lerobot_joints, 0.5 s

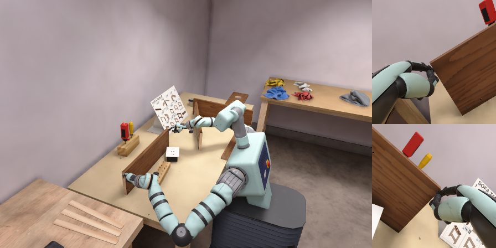R joints 52 73 -24 117 55 -70 79, 640 -276 842, 39 10 -92, 92 -3 38, 0, tips 28 66 79, 22 95 101, 4 34 54. L joints 40 67 -8 113 62 -60 65, 639 289 840, 39 -31 -87, -92 -5 -39, 0, tips 28 -65 79, 24 -94 102, 5 -34 54. Torso joints 90. Base. Camera -22 1180 1787, 33 -82 -47, -92 -39 4
{"right_j1.pos": 52.4, "right_j2.pos": 73.3, "right_j3.pos": -24.3, "right_j4.pos": 117.0, "right_j5.pos": 55.5, "right_j6.pos": -70.2, "right_j7.pos": 79.4, "right_grip.pos": 0, "right_thumb_x.pos": 27.6, "right_thumb_y.pos": 65.6, "right_thumb_z.pos": 79.4, "right_index_x.pos": 21.7, "right_index_y.pos": 94.6, "right_index_z.pos": 101.4, "right_middle_x.pos": 4.2, "right_middle_y.pos": 33.8, "right_middle_z.pos": 54.3, "left_j1.pos": 40.4, "left_j2.pos": 66.8, "left_j3.pos": -8.2, "left_j4.pos": 113.2, "left_j5.pos": 62.2, "left_j6.pos": -59.9, "left_j7.pos": 65.0, "left_grip.pos": 0, "left_thumb_x.pos": 27.5, "left_thumb_y.pos": -65.3, "left_thumb_z.pos": 78.9, "left_index_x.pos": 24.1, "left_index_y.pos": -94.0, "left_index_z.pos": 101.7, "left_middle_x.pos": 4.7, "left_middle_y.pos": -33.9, "left_middle_z.pos": 54.0, "t1.pos": 90.1, "forward.pos": 0.0, "left.pos": 0.0, "turn_left.pos": 0.0}

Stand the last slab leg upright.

{"right_j1.pos": 52.3, "right_j2.pos": 73.9, "right_j3.pos": -24.6, "right_j4.pos": 116.4, "right_j5.pos": 56.8, "right_j6.pos": -67.8, "right_j7.pos": 76.0, "right_grip.pos": 0, "right_thumb_x.pos": 27.6, "right_thumb_y.pos": 65.5, "right_thumb_z.pos": 79.4, "right_index_x.pos": 40.6, "right_index_y.pos": 81.3, "right_index_z.pos": 102.6, "right_middle_x.pos": 4.2, "right_middle_y.pos": 33.4, "right_middle_z.pos": 54.2, "left_j1.pos": 40.9, "left_j2.pos": 67.7, "left_j3.pos": -9.2, "left_j4.pos": 111.9, "left_j5.pos": 65.3, "left_j6.pos": -58.1, "left_j7.pos": 60.6, "left_grip.pos": 0, "left_thumb_x.pos": 27.3, "left_thumb_y.pos": -65.9, "left_thumb_z.pos": 79.3, "left_index_x.pos": 36.2, "left_index_y.pos": -76.7, "left_index_z.pos": 104.7, "left_middle_x.pos": 4.6, "left_middle_y.pos": -33.6, "left_middle_z.pos": 54.0, "t1.pos": 89.5, "forward.pos": 0.1, "left.pos": 0.2, "turn_left.pos": 0.0}
